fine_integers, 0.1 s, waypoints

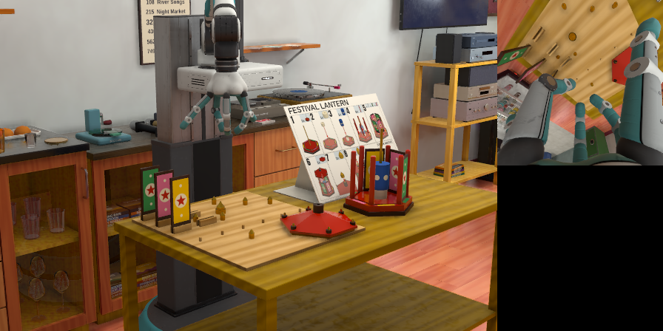R 560 -381 270, 1 0 -100, 99 -11 1, 34, tips 0 -25 147, 108 -35 134, 15 20 146, -15 20 146, -112 -36 129. Base. Camera 1928 -1527 605, -73 65 -24, 67 75 0
56009,-38112,26993,23307,20967,154,3438,0,-2523,14674,10800,-3517,13358,1467,2042,14644,-1469,2049,14635,-11247,-3649,12926,0,0,0

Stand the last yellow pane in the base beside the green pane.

54899,-43769,25432,22754,21573,17,3476,0,-2596,14651,11104,-3624,13069,1421,2032,14685,-1484,2052,14632,-11187,-3665,12977,0,-18,-2
